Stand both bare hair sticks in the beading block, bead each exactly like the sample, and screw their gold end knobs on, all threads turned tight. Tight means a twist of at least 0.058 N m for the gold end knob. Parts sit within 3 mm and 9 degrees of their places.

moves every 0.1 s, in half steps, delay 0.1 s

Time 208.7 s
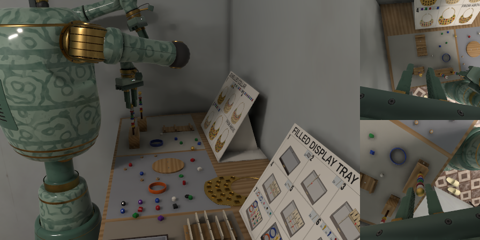C519 R444603602500600500434500425026e493543549 L461547660538592491475500403026e369516663

hold
R499498498500484500500
R499498498500456500500
R499498498500428500500
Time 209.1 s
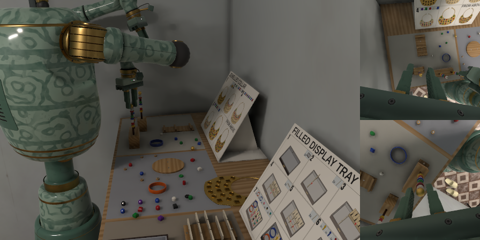C519 R443603602500600500440500420026e493543549 L461547660538592491475500403026e369516663

R500500500500404500500
R500500500500392500500
R500498500500388500500
R499498498501388502500
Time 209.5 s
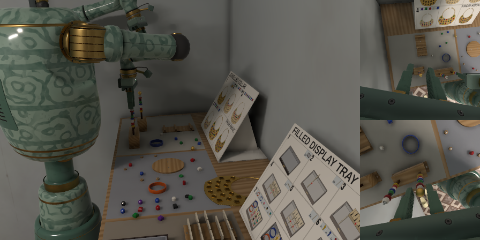C519 R444603602500600500506500400026e494537551 L461547660538592491475500403026e369516663

R499498498501388502500
R500498500500388500500
R498498501500388500500
R498500501500388500500
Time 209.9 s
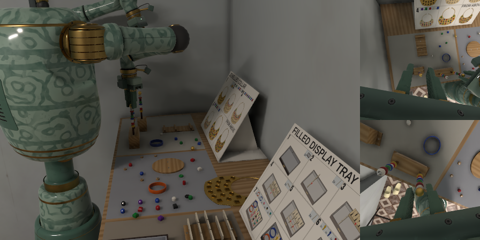C519 R444603602500600500577500436026e493530552 L461547660538592491475500403026e369516663

R499500498501388502500
R499498498501388502500
R499498498500388500500
R500498500502388499500
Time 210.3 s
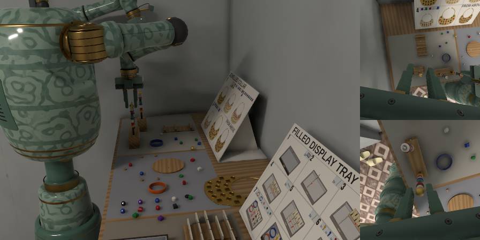C519 R443603602500600500599500512026e492524554 L461547660538592491475500403026e369516663

R500498500500388500500
R499500498500388500500
R499500498501388502500
R499500498501388502500
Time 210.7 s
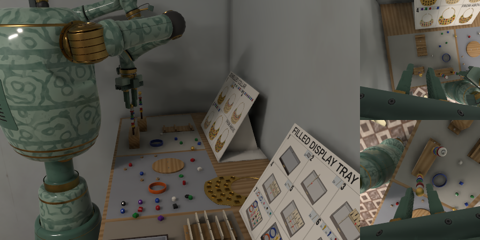C519 R443603602500600500559500581026e491519555 L461547660538592491475500403026e369516663

R500498500500388500500
R500498500500388500500
R500498500500388500500
R499500498500386500500
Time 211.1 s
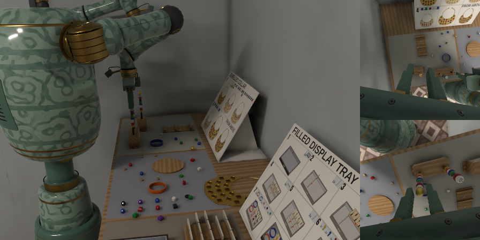C519 R444603603500600500482500598026e489515556 L461547660538592491475500403026e369516663

R499498498500388500500
R499498498500388500500
R499498498500388500500
R500500500500396500500
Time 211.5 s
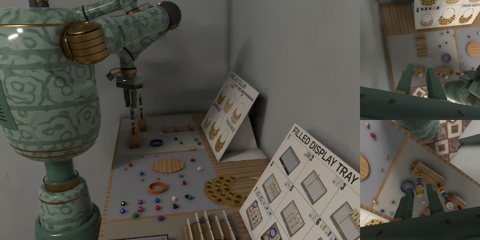C519 R443603602500600500416500554026e487511557 L461547660538592491475500403026e369516663

R502500499500412500500
R500498500500438500500
R499498498500470500500
hold
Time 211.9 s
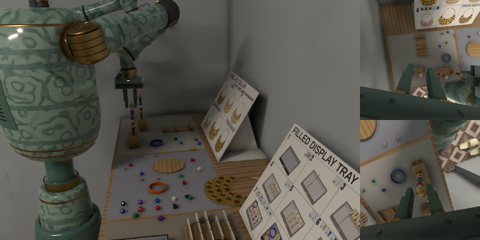C519 R443603602500600500400500500026e486509558 L461547660538592491475500403026e369516663

hold
R500500500500502500482
hold
R499500498
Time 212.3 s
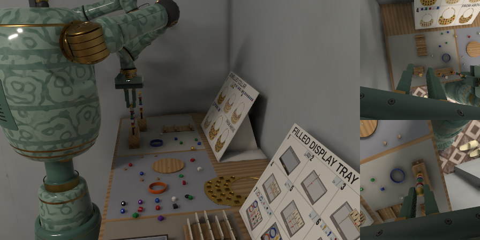C519 R444603603500600500400500500015e486509558 L461547660538592491475500403026e369516663

hold
R499500498500504500500
R500500500500530500500
R500500500500560500500
R499500498500586500500
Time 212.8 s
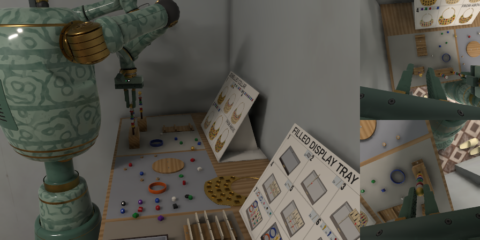C519 R443603602500600500400500509015e486509558 L461547660538592491475500403026e369516663

R499500498500602500500
R500500500500610500500
R500500500500612500500
R500500500500612500500
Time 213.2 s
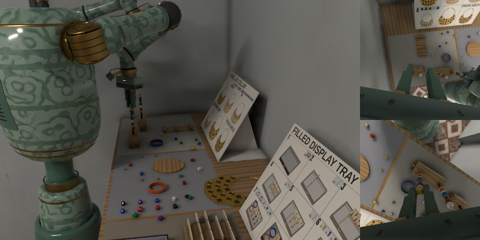C519 R443603602500600500429500571015e487511557 L461547660538592491475500403026e369516663

R499500498500612500500
R499500498500612500500
R500500500500612500500
R500500500500614500500
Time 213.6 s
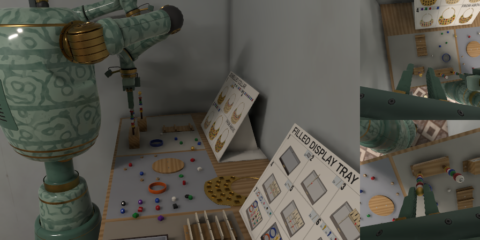C519 R443603602500600500503500600015e489515556 L461547660538592491475500403026e369516663

R500500500500614500500
R499500498500612500500e511528491
R499500498500612500500
R500500500500612500500
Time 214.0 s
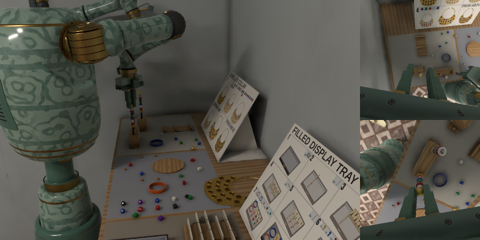C519 R443603602500600500575500566015e491520555 L461547660538592491475500403026e369516663

R500500500500612500500
R500500500500612500500
R499500498500612500500
R499500498500612500500
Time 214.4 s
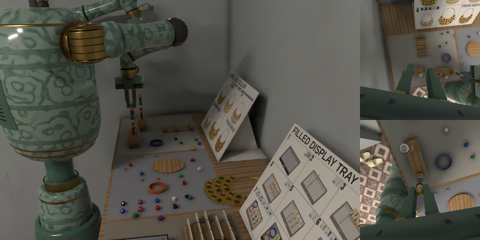C519 R444603602500600500600500490015e493525553 L461547660538592491475500403026e369516663

R499500498500612500500
R500500500500612500500
R500500500500612500500
R500500500500612500500
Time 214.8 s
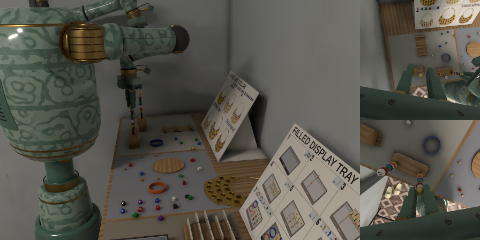C519 R443603602500600500561500421015e494531552 L461547660538592491475500403026e369516663

R500500500500614500500
R500500500500614500500
R500500500500610500500
R500500500500596500500
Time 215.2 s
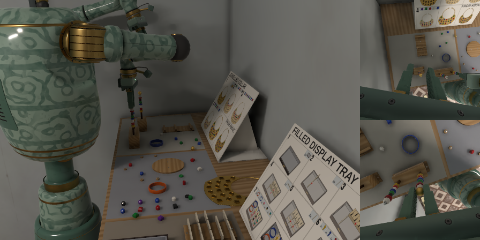C519 R444603602500600500483500401015e494538550 L461547660538592491475500403026e369516663

R499500498500576500500
R499500498500544500500
hold
R500500500500502500500
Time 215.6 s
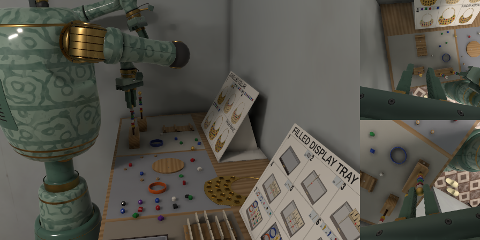C519 R443603602500600500434500425015e493543549 L461547660538592491475500403026e369516663

hold
R500500500500500500511
hold
R499500498
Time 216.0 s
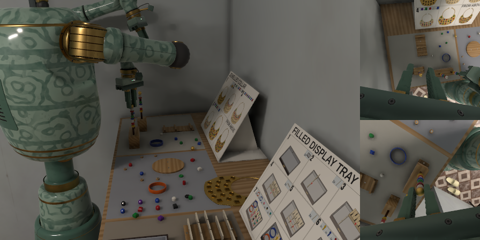C519 R444603602500600500433500425026e493543549 L461547660538592491475500403026e369516663

hold
R499498498500496500500
R499498498500470500500
R500500500500440500500
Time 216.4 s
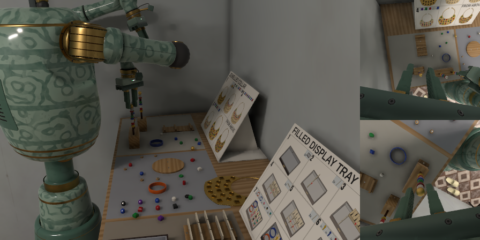C519 R443603602500600500436500423026e493543549 L461547660538592491475500403026e369516663

R500500500502414499500
R499498498500398500500
R499498498500390500500
R500498500500388500500
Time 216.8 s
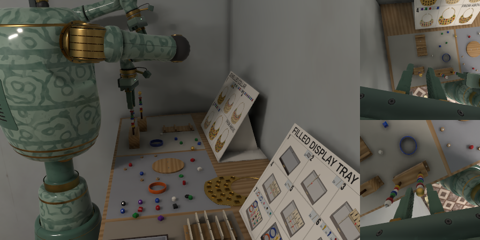C519 R444603602500600500495500400026e494538550 L461547660538592491475500403026e369516663

R497498500500388500500
R497498500500388500500
R499500498501388502500
R500498500501388502500
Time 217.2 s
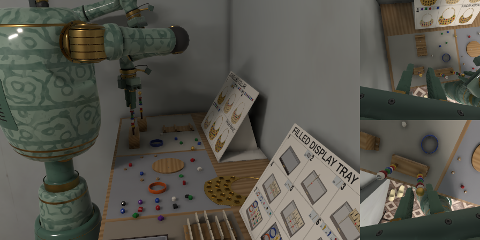C519 R443603602501600500570500428026e493531552 L461547660538592491475500403026e369516663

R500498500500388500500
R499500498500388500500
R499500498500388500500
R499498498500388500500
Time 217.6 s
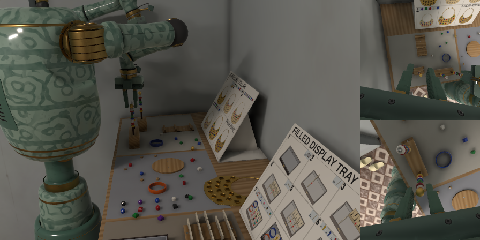C519 R443603602500600500599500512026e492523554 L461547660538592491475500403026e369516663

R500498500500388500500
R500498500500388500500
R499498498500388500500
R499500498500388500500
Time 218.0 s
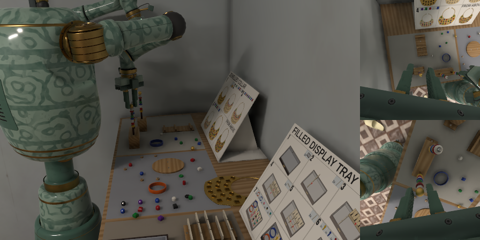C519 R444603602501600500567500574026e491519555 L461547660538592491475500403026e369516663

R500500500501388502500
R500500500501388502500
R499498498500388500500
R499498498500388500500
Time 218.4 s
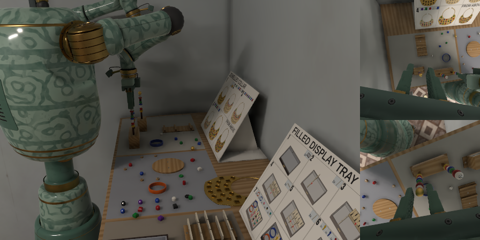C519 R444603602500600500492500600026e489515556 L461547660538592491475500403026e369516663

R499498498500388500500
R500498500500388500500
R499500498500388500500
R500500500500392500500
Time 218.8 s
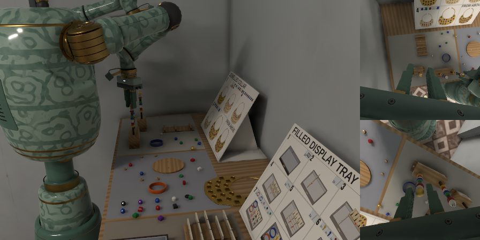C519 R443603602500600500422500563026e487512557 L461547660538592491475500403026e369516663

R499500498500404500500
R500498500500422500500
R499498498500456500500
R499498498500484500500
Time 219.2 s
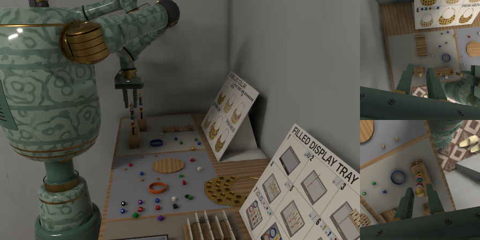C519 R443603602500600500400500504026e486509558 L461547660538592491475500403026e369516663

hold
hold
R500500500500502500482
hold
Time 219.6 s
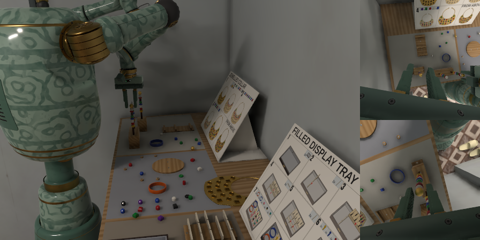C519 R443603602500600500400500501022e486509558 L461547660538592491475500403026e369516663

hold
hold
R500500497500504500500
R500500497500528500500
R500500500500558500500
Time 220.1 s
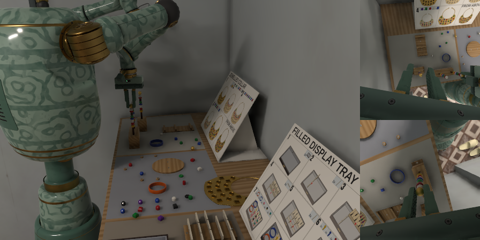C519 R443603602500600500400500503015e486509558 L461547660538592491475500403026e369516663

R500500500500586500500
R500500500500604500500
R500500500500610500500
R499500498499612498500
